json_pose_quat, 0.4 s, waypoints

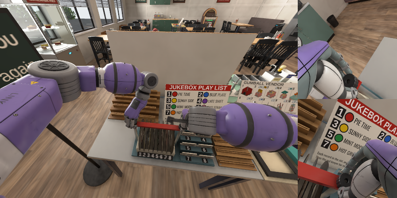R 427 -123 216, 0 1 -100, 98 -22 0, 26, tips 15 27 124, 21 68 126, 4 67 125, -13 62 122. L 430 116 216, 0 0 -100, 87 -49 0, 26, tips 16 -27 124, 21 -68 126, 4 -67 125, -12 -63 122. Base. Head 6 42. Camera 144 9 637, 73 8 -67, 11 -99 0
{"right": {"position": [0.427, -0.123, 0.216], "rotation": [0.003, -0.780, -0.626, -0.005], "gripper": 0.026, "thumb": [0.015, 0.027, 0.124], "index": [0.021, 0.068, 0.126], "middle": [0.004, 0.067, 0.125], "ring": [-0.013, 0.062, 0.122]}, "left": {"position": [0.430, 0.116, 0.216], "rotation": [0.003, 0.864, 0.503, 0.000], "gripper": 0.026, "thumb": [0.016, -0.027, 0.124], "index": [0.021, -0.068, 0.126], "middle": [0.004, -0.067, 0.125], "ring": [-0.012, -0.063, 0.122]}, "base": [0.000, 0.000, 0.000], "head": [0.107, 0.739]}

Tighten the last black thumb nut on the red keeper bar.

{"right": {"position": [0.427, -0.125, 0.216], "rotation": [-0.001, -0.774, -0.633, 0.000], "gripper": 0.011, "thumb": [0.017, 0.036, 0.122], "index": [0.021, 0.061, 0.124], "middle": [0.004, 0.066, 0.124]}, "left": {"position": [0.428, 0.115, 0.217], "rotation": [0.000, 0.859, 0.512, 0.002], "gripper": 0.011, "thumb": [0.014, -0.036, 0.122], "index": [0.021, -0.061, 0.124], "middle": [0.004, -0.066, 0.124]}, "head": [0.106, 0.738]}
